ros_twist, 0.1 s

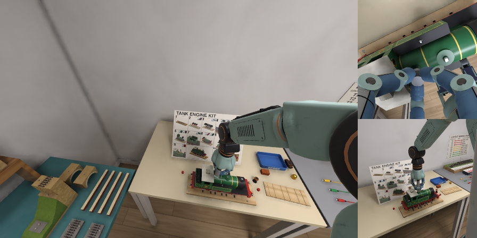R 391 93 154, -2 -1 -100, -82 -57 2, 8, tips 0 -11 146, 10 6 146, -11 6 146. Base. Camera 58 224 716, 77 12 -63, 16 -99 0

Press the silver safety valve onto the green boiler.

twist: {linear: {x: 0.003, y: 0.003, z: -0.026}, angular: {x: 0.00, y: 0.00, z: 0.00}}
gripper: {position: 0.000}
thumb: {thumb_x: 0.000, thumb_y: -0.005, thumb_z: 0.010}
index: {index_x: -0.003, index_y: -0.010, index_z: -0.003}
middle: {middle_x: 0.000, middle_y: 0.000, middle_z: 0.000}
cmd_vel: {linear: {x: 0.000, y: 0.000}, angular: {z: 0.00}}
